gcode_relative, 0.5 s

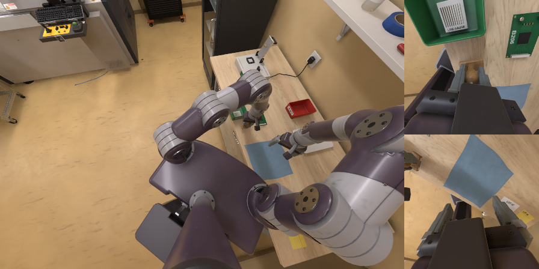R 351 -213 1110, 0 0 -100, 0 -100 0, 94. L 474 -20 962, 0 0 -100, 41 -91 0, 30. Camera -9 28 1770, 31 19 -93, 53 -85 0

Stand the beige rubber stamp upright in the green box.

T1 G91 G1 X-0.1 Y0.1 Z0.0
T2 G91 G1 X49.1 Y57.8 Z56.5 A0.0 B0.0 C0.0 S20.0
